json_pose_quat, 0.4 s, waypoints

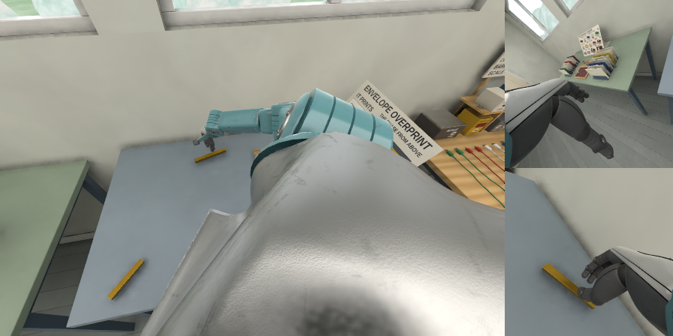R 435 -602 62, 0 0 -100, 75 -66 -1, 18, tips 16 31 123, 24 65 125, 6 64 125. L 407 309 380, 0 0 -100, -100 0 0, 96, tips 15 12 123, 21 -106 124, 4 -106 125. Base. Head -70 51. Camera 48 -72 686, 22 -60 -77, -94 -34 0
{"right": {"position": [0.435, -0.602, 0.062], "rotation": [0.002, -0.912, -0.411, 0.002], "gripper": 0.018, "thumb": [0.016, 0.031, 0.123], "index": [0.024, 0.065, 0.125], "middle": [0.006, 0.064, 0.125]}, "left": {"position": [0.407, 0.309, 0.380], "rotation": [0.000, -0.707, 0.707, 0.000], "gripper": 0.096, "thumb": [0.015, 0.012, 0.123], "index": [0.021, -0.106, 0.124], "middle": [0.004, -0.106, 0.125]}, "base": [0.000, 0.000, 0.000], "head": [-1.219, 0.883]}

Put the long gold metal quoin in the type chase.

{"right": {"position": [0.441, -0.596, 0.028], "rotation": [-0.002, -0.910, -0.415, 0.002], "gripper": 0.024, "thumb": [0.016, 0.027, 0.125], "index": [0.024, 0.067, 0.126], "middle": [0.006, 0.066, 0.126]}}
